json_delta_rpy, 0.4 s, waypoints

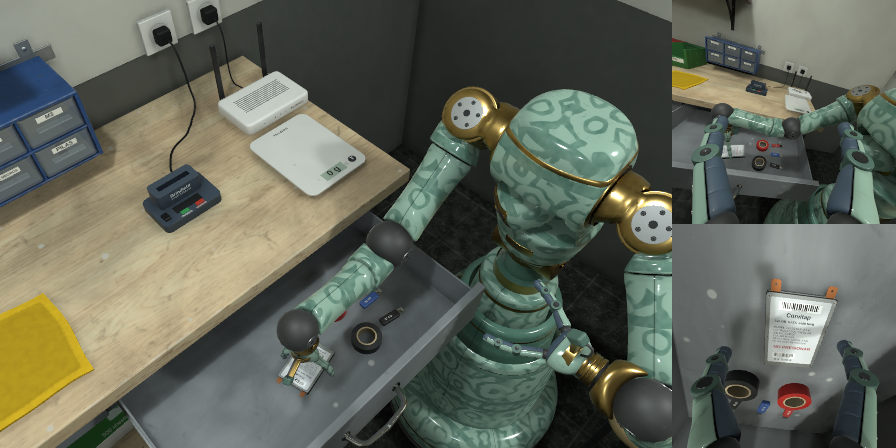R 495 -148 54, -13 -6 -99, 43 -90 0, 83, tips 0 -48 96, 0 47 97. L 364 116 412, -4 -100 -7, -98 2 21, 83, tips 0 50 96, 0 -49 97. Camera 776 216 1021, -44 -46 -77, -72 69 0

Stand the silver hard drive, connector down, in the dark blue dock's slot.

{"right": {"position": {"x": 0.9, "y": -13.6, "z": -33.0}, "rotation": {"roll": 0.3, "pitch": -0.1, "yaw": -9.0}, "thumb": {"thumb_x": 0.0, "thumb_y": -0.2, "thumb_z": 0.4}, "index": {"index_x": 0.0, "index_y": -0.5, "index_z": 0.4}}, "left": {"position": {"x": 0.2, "y": 0.0, "z": -0.1}, "rotation": {"roll": 0.0, "pitch": -0.1, "yaw": 0.0}}}
